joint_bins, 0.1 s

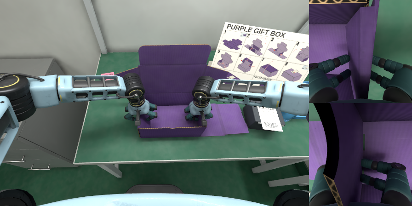R joints 73 40 -107 95 -112 71 150, 450 -200 13, 2 -14 -99, -4 99 -14, 0, tips 19 -7 109, 19 7 108, -19 5 106, -19 -10 106. L joints 73 26 -102 93 -106 68 163, 436 55 37, 1 -7 -100, -3 100 -7, 32, tips 19 21 110, 19 -27 112, -19 -28 112, -19 21 109. Torso joints 755. Base. Head 0 57. Camera 124 -1 641, 54 0 -84, 0 -100 0

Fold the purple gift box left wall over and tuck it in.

128 128 128 128 128 128 128 0 128 128 128 128 128 128 128 128 128 128 128 128 127 131 129 129 128 125 126 63 128 127 128 128 128 128 128 128 128 128 127 128 128 128 128 128 128 128
